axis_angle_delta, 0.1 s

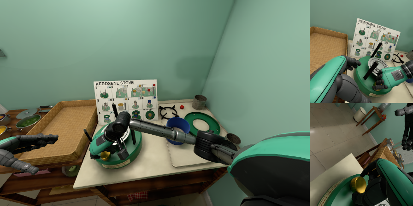R 400 69 104, 18 -1 -98, 1 100 0, 29, tips 16 17 124, 14 77 125, 7 45 64, -10 42 57, -22 41 52. L 400 218 241, -15 -79 -59, -99 11 10, 96, tips 15 12 123, 21 -106 124, 4 -106 125, -13 -107 122, -28 -104 102. Base. Head -23 35. Camera 108 -35 580, 72 -33 -61, -40 -92 2

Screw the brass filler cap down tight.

right position: 0.1 -0.1 0.1; rotation: 0.04 0.02 1.00 18.0; gripper: 2.9; thumb: -0.1 -0.1 0.0; index: 0.0 0.0 0.0; middle: 0.0 -0.2 0.8; ring: 0.0 -0.1 0.5; little: 0.1 -0.3 0.4
left position: 0.0 0.0 0.0
base: 0.0 0.0 0.0
